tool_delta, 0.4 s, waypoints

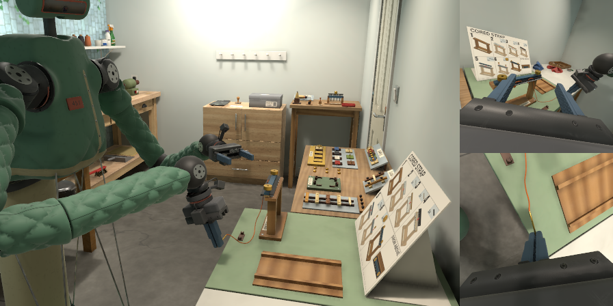R -30 530 982, 35 94 -7, 85 -34 -41, 2. L 36 391 1307, 53 0 -85, -85 0 -53, 80. Base. Camera 597, 0 27 96, 100 -1 0

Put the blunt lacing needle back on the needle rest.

R592498524509498483498 L500500500500500500500 B500500500
